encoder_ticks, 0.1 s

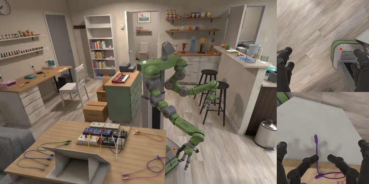R joints 3 22 43 22 20 -126 73, 549 -326 780, -26 -39 -88, 83 -56 0, 126, tips 18 -83 142, 18 82 143, -18 18 146, -18 -18 146. L joints 34 -39 92 65 75 -165 131, 363 385 907, 0 0 -100, 0 -100 0, 126, tips 18 74 147, 18 -74 147, -18 -74 147, -18 74 147. Torso joints 662. Base. Camera 1052 -1076 1775, -73 54 -43, 61 79 -4
2087,2294,2542,2303,2281,610,2881,126,18,-83,142,18,82,143,-18,18,146,-18,-18,146,2432,1608,3098,2784,2905,170,3544,126,18,74,147,18,-74,147,-18,-74,147,-18,74,147,662,0,0,2048

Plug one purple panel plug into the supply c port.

2089,2271,2526,2319,2264,652,2863,126,18,-83,142,18,83,143,-18,18,147,-18,-18,146,2432,1608,3098,2784,2905,170,3544,126,18,74,147,18,-74,147,-18,-74,147,-18,74,147,662,0,0,2048
